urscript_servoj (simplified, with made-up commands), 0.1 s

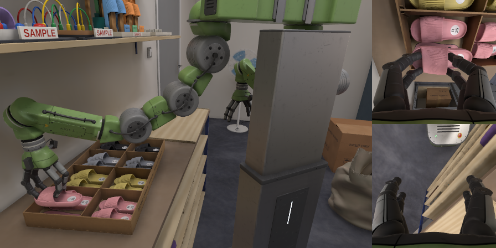R joints -8 -55 92 82 105 165 23, 358 -158 161, 0 0 -100, 0 100 0, 126, tips 18 -74 147, 18 74 147, -18 74 147, -18 -74 147. L joints 85 33 18 58 114 152 92, 121 716 107, -5 -9 -99, -48 -87 10, 49, tips 18 33 146, 18 -32 146, -18 -32 146, -18 32 146. Torso joints 755. Base. Camera -626 582 575, 86 -38 -36, -40 -92 1
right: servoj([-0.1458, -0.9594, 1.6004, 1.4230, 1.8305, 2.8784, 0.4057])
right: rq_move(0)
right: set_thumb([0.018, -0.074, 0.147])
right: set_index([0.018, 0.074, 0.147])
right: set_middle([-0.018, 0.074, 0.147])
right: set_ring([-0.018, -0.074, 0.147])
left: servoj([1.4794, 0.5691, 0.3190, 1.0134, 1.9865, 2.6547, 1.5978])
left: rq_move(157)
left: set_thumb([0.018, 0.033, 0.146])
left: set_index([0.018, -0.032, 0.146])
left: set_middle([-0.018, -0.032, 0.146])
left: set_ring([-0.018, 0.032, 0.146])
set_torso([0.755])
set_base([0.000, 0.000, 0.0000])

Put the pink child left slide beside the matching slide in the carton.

right: servoj([-0.1488, -0.9578, 1.6013, 1.4202, 1.8295, 2.8793, 0.4070])
left: servoj([1.4793, 0.5722, 0.3157, 1.0116, 1.9885, 2.6516, 1.6004])
left: rq_move(186)
left: set_thumb([0.018, 0.030, 0.146])
left: set_index([0.018, -0.028, 0.145])
left: set_middle([-0.018, -0.028, 0.146])
left: set_ring([-0.018, 0.029, 0.146])
set_base([0.000, 0.000, 0.0004])
